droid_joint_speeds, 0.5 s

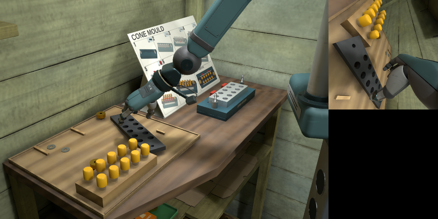R joints -95 43 103 -13 -44, 20 633 67, 40 32 -86, -63 78 0, 50, tips 15 2 125, 15 91 125, 6 44 74. Torso joints 624. Base. Camera -807 411 515, 89 15 -44, 17 -99 1

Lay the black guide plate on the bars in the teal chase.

[0.00, 0.14, -0.02, -0.11, 0.00, 0.48, 0.000, 0.000, 0.000, 0.000, 0.000, 0.000, 0.000, 0.000, 0.000, 0.000, 0.000, 0.000, 0.000]
